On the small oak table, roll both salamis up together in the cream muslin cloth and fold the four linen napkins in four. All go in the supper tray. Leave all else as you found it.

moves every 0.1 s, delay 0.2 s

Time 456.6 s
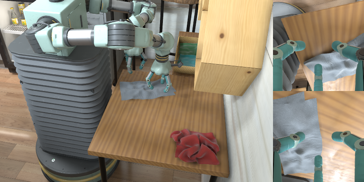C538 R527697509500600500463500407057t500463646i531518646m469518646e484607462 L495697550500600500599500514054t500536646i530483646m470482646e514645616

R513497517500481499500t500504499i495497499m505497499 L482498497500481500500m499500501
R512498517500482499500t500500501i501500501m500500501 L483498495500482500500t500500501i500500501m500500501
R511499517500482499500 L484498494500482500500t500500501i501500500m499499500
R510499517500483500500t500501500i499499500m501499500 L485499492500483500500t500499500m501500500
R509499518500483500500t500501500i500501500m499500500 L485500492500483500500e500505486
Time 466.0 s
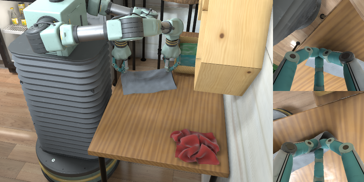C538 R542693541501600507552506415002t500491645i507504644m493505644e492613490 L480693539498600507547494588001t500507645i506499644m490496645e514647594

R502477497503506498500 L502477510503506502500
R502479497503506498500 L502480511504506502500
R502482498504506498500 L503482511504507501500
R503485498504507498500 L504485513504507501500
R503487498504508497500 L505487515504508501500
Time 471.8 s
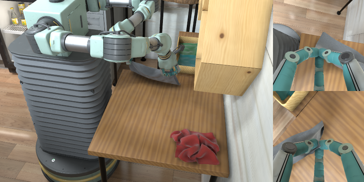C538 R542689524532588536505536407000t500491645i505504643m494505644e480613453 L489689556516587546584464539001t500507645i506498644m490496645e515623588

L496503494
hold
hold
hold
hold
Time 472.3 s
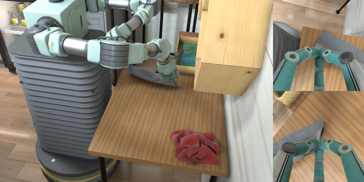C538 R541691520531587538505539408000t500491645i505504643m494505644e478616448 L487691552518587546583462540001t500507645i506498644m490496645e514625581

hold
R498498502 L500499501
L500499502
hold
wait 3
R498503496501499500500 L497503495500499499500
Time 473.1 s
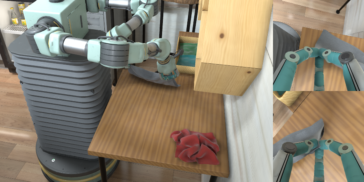C538 R541691521531587538505539408000t500491645i505504643m494505644e478616448 L488691552518587546584462539001t500507645i506498644m490496645e514625582

R496507491502499501500 L494507490500499498500
R494511486503498501500 L492511485500500497500
R493512484 L492513484501500497500
R493512485503498501500 L492513484501500497500e494503476
R493512486 L493512485500500497500
R493511487503499501500 L493511485500500497500
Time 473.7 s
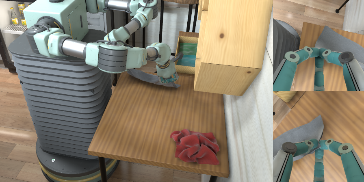C538 R539694517530586541507541409000t500491645i505504643m494505644e476619445 L486695548520586546582459540001t500507645i506498644m490496645e513627576

R494511486 L493511486500500497500
R493511487502499500500 L493511486
R494511486502499500500 L493511486501500498500
R494510487502499500500 L493511486501500498500
R494510487502500500500 L494511487501500498500
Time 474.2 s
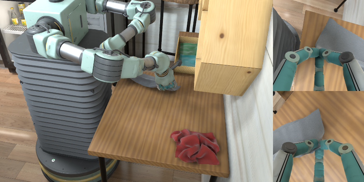C538 R537699512528585544507544410000t500491645i505504643m494505644e473624439 L484699542523585547581456540001t500507645i506498644m490496645e509629567

R494510488502500500500 L494510487501500498500
R493511488502500500500 L494510488501501498500
R494511488502499500500 L494510487
R494510488502499500500 L494511488501501498500
R495510488502499500500 L494511488501500498500
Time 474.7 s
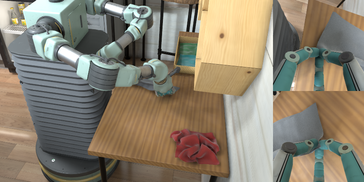C538 R535704506528584547508547412000t500491645i505504643m494505644e469629435 L481704536526584549579453539001t500507645i506498644m490496645e506633560

R495510489502500499500 L494510489
R496507492 L496507492501500499500
Re498502498
L499500500
R499498502500500500500
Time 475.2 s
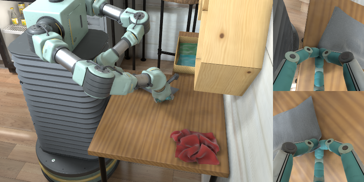C538 R533709501528582550509549413000t500491645i505504643m494505644e465633431 L479709531528582550578451537001t500507645i506498644m490496645e502636554

hold
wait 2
R499498500 L499498500t500492495i488505493m514506492
R499497500 Lt500498498i495501497m508503496
R499497499t500507496i494495496m506495496 L498497499t500504501i503497501m501499500
R498496499t500498500i503500501m498500501 L498497499t500508501i507494502m497496501
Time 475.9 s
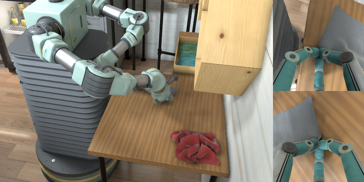C538 R533709500528582550509550414000t500491645i505504643m494505644e465633431 L479709530528582550578450537001t500507645i506498644m490496645e501636553

R498496498t500493501i509504503m492503503 L497496498t500510502i509493503m495495502
R498496497t500492501i510504503m491504503 L496496498i507495502m495496501
R498496495t500491501i511506502m491505502 L495496497t500506501i506496501m495497501
R498496494t500495501i506503501m495503501 L494496497t500503500i503498500
R498495493t500495500i506503500m494503500 L493496496t500504500i504498500m496497500
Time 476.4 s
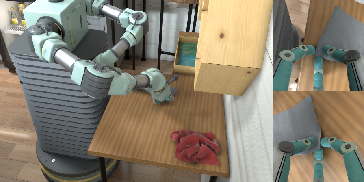C538 R532708499528582550509550414015t500484646i513507646m487508646e464632430 L478708529528582550578450537018t500518647i515491647m485492647e501636552

R498495493t500496500 L493496496m497498500
R498494494t500495500i505503500m495503500 L493495496t500505500i504498500m495497500
R498493495 L494494497t500503500m497498500
R498491495499501501500t500496500i504503500m496502500 L496491499499501500500t500505500i504497500m495498500
R497488494498503501500t500496500i503502500m496502500 L497488501498502501500t500503500i503498500m497499500
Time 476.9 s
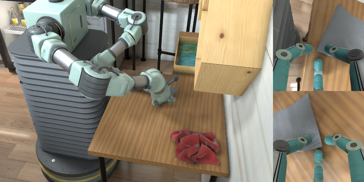C538 R532707496528582550509550414030t500477646i520511646m481511646e462632429 L476707528528582550578450537028t500522647i519489647m481489647e499635550

R495484492497505502500t500496500i503502500m496502500 L499484504497505502500t500504500i504497500m496498500
R493481490496507502500t500496500i503502500m496502500 L501482506496507503500
R492481489495509503500t500497500i503502500 L503482508495509503500t500504500i504498500m496498500
R492484490495510503500m498501500 L503484510495510503500
R494489494496508503500 L503489508
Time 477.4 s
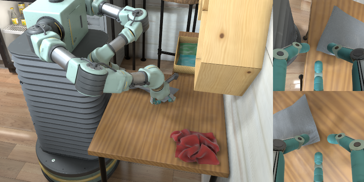C538 R530702492529584546503547412042t500471647i525515646m475515647e461627427 L475702528529584546582453534041t500528647i524485647m475486647e501632551

R497494497 L501494505498505501500
hold
hold
hold
hold
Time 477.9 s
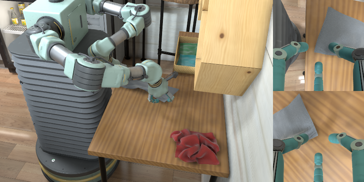C538 R529699490530587540494543410046t500469647i527516646m473515647e459622426 L476699530531587540585457529046t500531647i527484647m473485647e503628555

R496497499498504501500t500498500i502501500m498501500 L503497506499503501500t500502500i501499500m499499500
R493495497497508502500t500497500i503501500m497502500 L507496510497508502500t500503500i503498500m498498500
R490494496496512503500t500497500 L512495515496512504500
R488494497496515503500t500497500i503501500m497502500 L515495518495515504500t500503500i503499500m497498500
R486495498496517504500i502501500 L517495520496516504500i502499500
R485496500495518504500t500497500i503502500m498501500 L519495521496518504500t500503500i502499500m497499500
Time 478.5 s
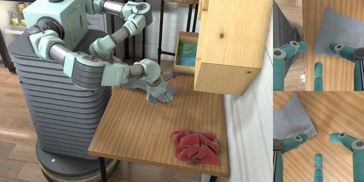C538 R528698489531588537489542410050t500467647i528516646m472516647e459620426 L477698531531587537587458526049t500533647i528483647m472484647e506627559

R484496502496519505500 L522496521496519505500
R484496504496519505500t500497500m498501500 L524496520496520505500t500503500i502499500m498499500
R483496506496520505500i501501500 L525497520496520505500
R483496508496520506500t500498500i502501500m498501500e510491510 L526496519497520505500t500502500i502499500m498499500
R483497510497520506500e513490514 L526497517497520505500
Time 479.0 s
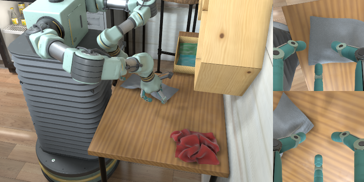C538 R522697488533592523462535414058t500463647i532518647m469518647e459615427 L487697539533592522594466503057t500537647i531482647m468482647e512623575

R484497511497520506500t500498500i502501500m498501500 L526497515498520506500t500502500i502499500m498499500
R484498512498519506500 L524498513498519506500
R484498512498519506500t500498500i502501500m498501500 L523498512498518506500t500502500i502499500m498499500
R485498512498518506500 L522498510498517506500
R486499513498517506500t500498500i502501500m498501500 L521499508498517506500t500502500i502499500m498499500
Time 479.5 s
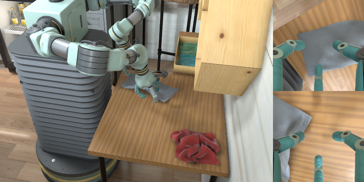C538 R515696491530595510437527427063t500461647i534520647m466519647e463611431 L497696545529595510594473478062t500540647i534481647m466481647e516619595

R487500513499516506500 L520500507499517506500
R488501514499516506500t500498500i502501500m498501500 L519500505499517505500i502499500m498499500
R488501514500516506500 L518501504500516505500
R489501515500515506500 L517501503500515505500t500501500
R492501511500511504500 L512501502500511504500
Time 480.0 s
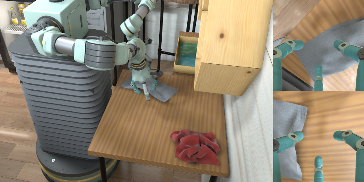C538 R510696496523597502419520444067t500458647i536521646m464521647e469610437 L506697548522597502588481456067t500542647i536480647m464480647e516618609

hold
R498499502500502501500
hold
hold
hold
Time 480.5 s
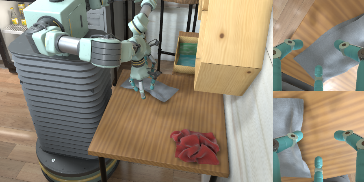C538 R507697500518598499411515456069t500458647i537521646m464521647e472611441 L511697548517598499581485444068t500542647i536479647m463479647e515618614

hold
R498501507500506502500t500499500 L504501499500505502500i501499500
R496503513501511504500i501501500m499501500 L508504498501510504500t500501500m499499500
R495506518502515505500 L513506496502515505500
R495506520502516505500t500499500m498501500 L515506496502516506500t500502500i501499500m498499500
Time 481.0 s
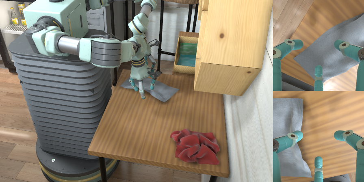C538 R507697500516599498410514459069t500457647i537521646m464521647e472611441 L511698548517599499580486442069t500542647i537479647m463479647e515618614

R495507520502517506500t500499500i501501500 L515506495502517506500
R495506520502517506500t500498500i501501500 L515505495501517506500i502499500
R495506520502517506500 L514506495501517506500
R495506520501517506500i502501500m499501500 L515506496501517505500t500501500m499499500
R495506520502517506500t500499500 L514506496502517505500
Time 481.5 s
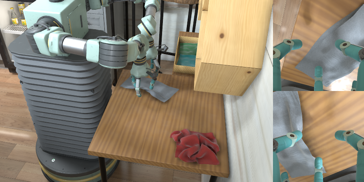C538 R505700508508600499402507481072t500456646i538522646m462522647e477616447 L517701546508600499565494425072t500544647i538478647m462478647e516619613

R495507519501516505500 L514506496502516505500
R496509513501511504500 L509509497501512504500
R497512507501506502500 L505512498
R499514502 L500515499
R499515500 L499515500
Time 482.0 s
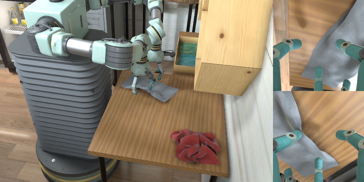C538 R504704515500600499400500502075t500455646i539523646m461523647e482621453 L523704544500600500548500412074t500545647i539477647m461478647e516621610

R499512500 L499511500
R499508500 L499507500
R499505500 L499504500
R499503500 L499504500
R499503500 L499503500
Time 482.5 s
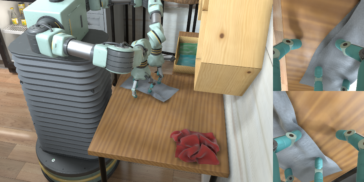C538 R504709516500600500400500503075t500455646i539523646m461523647e482625454 L523709544500600500547500412074t500545647i539477647m461478647e516625610

R499503500 L499503500
hold
Rm499500500 L499502501m499500500
Lm499500500
hold
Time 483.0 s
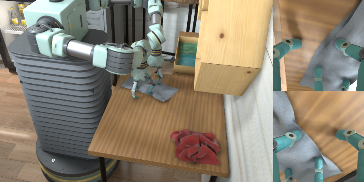C538 R504710516500600500400500503075t500455646i539523646m461523646e482626454 L523710544500600500547500412074t500545647i539477647m461477647e516626609

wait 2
Rt500502500i498499500m501499500 L499501500t500498500i499501500m501501500
R500501501t500505500i494496500m506496500 Lt500494499i493504499m506504499
Rt500510499i487492498m513492498 L499501499t500489498i487508497m513508498
R500501502t500515497i482489495m519489495 L498501499t500485497i481511495m519511496
Rt500515497i483490495m518490495 Lt500486497i484510495m517510496
R499500502t500514497i487492496m514492496 L498500499t500488497i487508496m514508496
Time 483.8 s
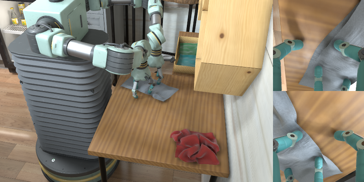C538 R504710516500600501400500503065t500458646i534520646m465520646e482626454 L523711544500600500547500412063t500540646i534481646m465480645e516626609

Rt500508499i494497499m506496499 L498499499t500493499i494503499m506503499
R499499502t500504500i499499501m501499501 Lt500497501i499500502m501501501
R500499502t500498502i503502503m497502503 L498498499t500502502i504498503m497498503
Rt500495503i507504504m493505504 L498498498t500505503i508496504m493496504
R500499502t500493503i509505504m491506504 L498499498t500507503i509495504m491495504
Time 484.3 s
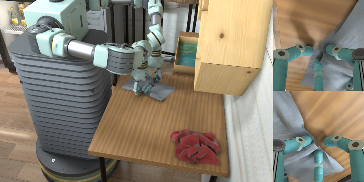C538 R504711516500600500400500503027t500476643i517510641m483509641e483627454 L522711543500600500547500412026t500524643i517491641m483490642e516626609

R500499501t500493503i508505503m492505503 L498499498t500507502m492495502
Rt500493502 Lt500506502i505497501m493496502
Rt500493501m495502501 Lt500505501m494496501
Rt500494501m495502501 Li502498500m495497502
Rt500495501 Lt500503501i501499500m495497502
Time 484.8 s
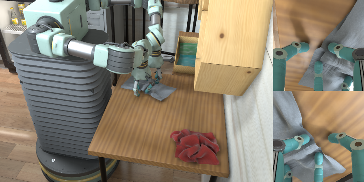C538 R504710517500600500400500503044t500471646i527515647m475515646e483626455 L522711543500600500547500412044t500531646i526485647m475485646e516626608

Rm496502501
hold
Rt500498501 Lm496498501
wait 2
Lt500500499
Rt500500501i498499500m499500501 Lt500498500i499501500m498500501
R500501500t500502500i496498499m502499500 Lt500497499i497502499m502502499
R500501501t500506498i492495497m507496498 L498502500t500493498i493504498m507504498
Rt500510497i488493496m512493496 Lt500491497i489506496m511507496
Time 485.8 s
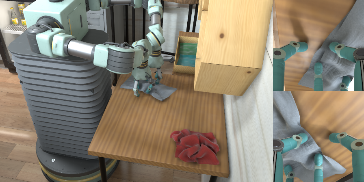C538 R505710517500600500400500503049t500467647i527516647m472516647e483626455 L522710543500600500547500412049t500533647i528484646m472484647e516626608

L498501499t500492498i491505497
R499500501t500506499m508495498 Lt500494499i493504498m507504498
R499499502t500504500i496497499m505497499 L498499499t500496499m505502499
R500499502t500504499i496498499m504498499 L498499499t500496500i497502500m504502500
R500499502501500499500t500504499m503498499 L498499499i497502500
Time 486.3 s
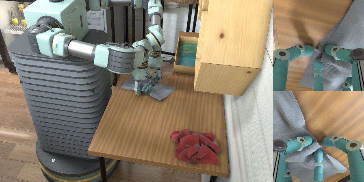C538 R505711517500600500400500503024t500477644i515509643m484510643e483627455 L522711542500600500547500412025t500522644i517490643m483490643e516626608

Rt500504500i497498500m503498500 L498499498499500501500t500497500m503502500
R500499501 Lt500497500i497502500m503502500
R500499501501500499500t500502500i498498500m502498500 Lt500497499i497502499m503502499
Rt500503499i497498499m503498499 L498499499499500501500t500497499i497502499m503502499
R500499502501500499500t500503499i496498499m504498499 Lt500497500
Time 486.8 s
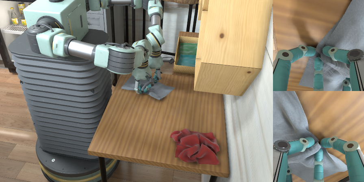C538 R505711518501600501400501503015t500482644i512507643m487507643e483627455 L521711542499600499547500412015t500518644i513493643m487492643e516626608

R500499502501500499500 L498499499498500501500i498501500m502501500
R500499502502500499500t500503500 L499499499t500498500i498501500
Rm502499499 L499499499498500501500t500498500i498501500m502501500
R500499501502500499500t500502500i498499500 L498499499t500498500i497501500
R500499501502500499500t500502500m503498500 L498499499498500501500t500498500m502501500
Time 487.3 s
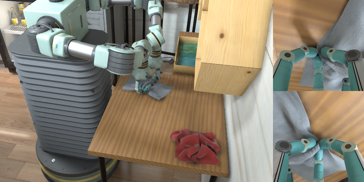C538 R506711519502600503400502503008t500486643i508505642m490506642e483627455 L521711541498600497547499412008t500514643i510495642m490494642e516627608

R500499501502500499500t500502500i497499500 L498499499t500498500i498501500m502501500
R499499501502500499500t500503499i497499499 L499499499498500501500t500498499i498502499m503502499
R499499501502500499500t500503499i497498499m503498499 L499499499498500501500t500497500i498502499m503502499
R499500501502500498500t500504499m503498498 L499499499497500501500
Li498501499
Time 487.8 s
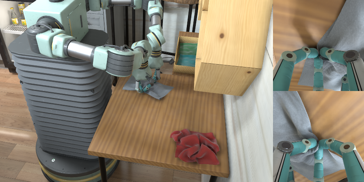C538 R506711519503600506400503503005t500487644i507504643m492505643e482628454 L521711541496600495547497412004t500512643i508496642m492495642e516628609

R499500501501500499500i497498498m504498498 Lt500497499i497502499m503502499
hold
Ri496498499 Lt500497499i497502499
hold
Li497502499
Rt500504499m504497498 Lt500496499
Li496502498m504503498
Ri496497498
Li496503498
R500499500t500507497i493495496m507495496 Lt500494497i493505496m507505496
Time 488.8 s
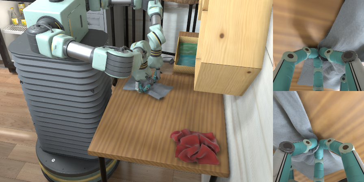C538 R506711520505600507400505503003t500488645i506504644m492505643e482629453 L521711540496600492547495412002t500510645i507496643m493495643e516629611

R500498500500501500500t500509496i490494494m510493494 L498498501500501500500t500491496i490506494m510507494
R500496499500502500500 L497495501i490506494
R500493499i490494493m510493494 L498493501
R500491499t500509495m510493494 L498490501500501500500m510507494
R499488500e500490501 L499488501t500491495i490507494e501497500
R499486500 L499485501500500499500e500494501
R499484500499499499500e500490501 L500484501499499499500e500492503
R500482499499498498500e499487499 L500482502499498498500t500490495
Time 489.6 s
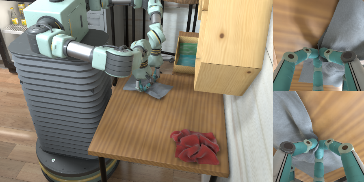C538 R506709519505600507400504505001t500489645i505504643m494505643e481627452 L520709541495600493546496411001t500510645i506495643m494495644e516627611

R500481499498498498500 L500482502499498498500
R500482499499498498500 L499483502499498498500
R500486500 L499486501
hold
hold
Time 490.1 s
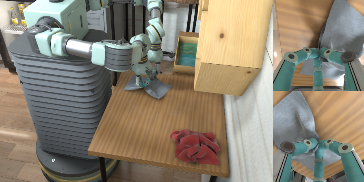C538 R507703519506600506400506503001t500489645i505504643m494505643e481621452 L520703541497600492547494412001t500510645i506495644m494495644e516623613

hold
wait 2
R500493500499499498500 L499492500499499499500
R501486500498498497500 L500486500499498498500
R502479500498497496500 L500479501498497496500
R502477500498497496500 L500477502498496495500
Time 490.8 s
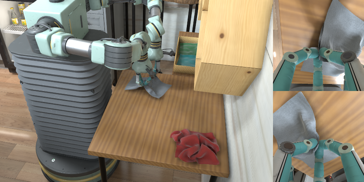C538 R507700519507600506400507502001t500489645i505504643m494505643e481620452 L520700541498600491548493413001t500510645i506495644m494495644e516622614

R503476499497496495500 L500476502497496495500
R504476499497496495500 L500475501497495495500
R505475499497495494500 L500476501497495495500
R505476500497495494500 L501476502497494494500
R506477500497495494500 L501478502497494494500
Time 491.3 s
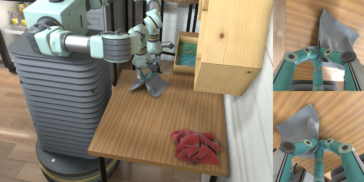C538 R509692518513599503401513497001t500489645i505504643m494505643e480613453 L521692542505599487552487416001t500510645i506495644m494495644e515617617

R506479500497495494500 L501479502497494493500
R506481499497495493500 L501481501497495493500
R506483499497495493500 L501483501497495493500
R506486499497495493500 L502485501498495494500
R506488500498496494500 L502487501498495494500
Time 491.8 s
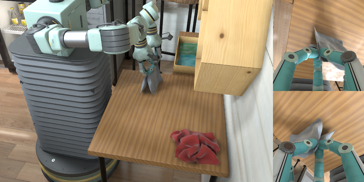C538 R512683518521598500403521490001t500489645i505504643m494505643e479605454 L522683542515598484557478421001t500510645i506495644m494495644e513612620

R506489500498496494500 L502489501498494494500
R507489500498496494500 L502489501498495493500
R508490499498495493500 L503490501498495493500
R508490499498495493500 L503490501498495493500
R508491499498495493500 L504491500498494493500
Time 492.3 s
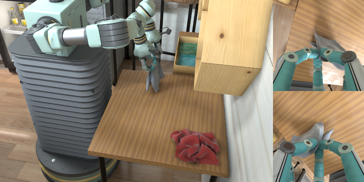C538 R515678518530595498406529483001t500489645i505504643m494505643e478601455 L524678542524595482561470426001t500510645i506495644m494495644e512609622

R508492499498495493500 L504492500498494493500
R509493499498495493500 L504493500498494493500
R509494499498495492500 L504494501498495493500
R510495500498495492500 L504495500498495493500
R509496500499495493500 L504496500498495493500
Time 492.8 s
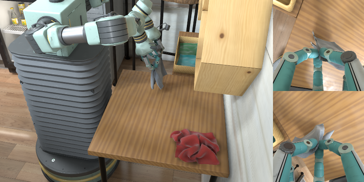C538 R519675517539592498411538475000t500489645i505504643m494505643e477599455 L526675543535592482563462432001t500510645i506495644m494495644e512607622

R506497500499497495500 L503497500
L501498500499498497500
hold
L499499500
R499499500
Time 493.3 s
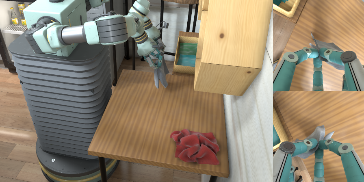C538 R523674517547588498416544469000t500489645i505504643m494505643e477598455 L528674543543588482564456437001t500510645i506495644m494495644e512606621

hold
hold
hold
R499499499
hold
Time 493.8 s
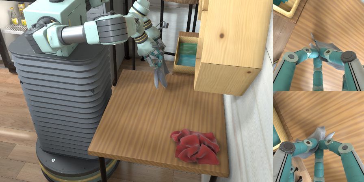C538 R523674517547588498416545469000t500489645i505504643m494505643e477598455 L528674543544588481563455437001t500510645i506495644m494495644e512606621

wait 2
B500503500
R499499500 B500510500
B500522500
R500499503 B500534500
B500546500
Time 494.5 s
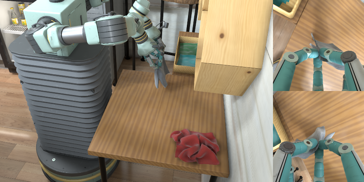C538 R523674518547588498416545470000t500489645i505504643m494505643e477598456 L528674544544588482563455437001t500510645i506495644m494495644e512606622

B500555500
B500563500
B500567500
B500570500
B500570500
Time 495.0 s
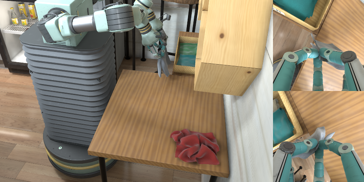C538 R529674544547588498416545469000t500489645i505504643m494505643e483598479 L534674570544588481563455437001t500510645i506495644m494495644e517606646

B500568500
B500564500
B500558500
B500550500
B500540500
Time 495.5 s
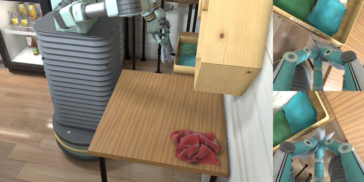C538 R536674575547588498416544469000t500489645i505504643m494505643e490598512 L541674600544588481563455437001t500510645i506495644m494495644e525606678

B500529500
B500517500
hold
hold
hold
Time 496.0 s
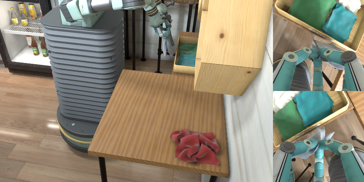C538 R540674593547588498416544469000t500489645i505504643m494505643e494598530 L545674619544588481563455437001t500510645i506495644m494495644e529606696

hold
hold
hold
hold
hold
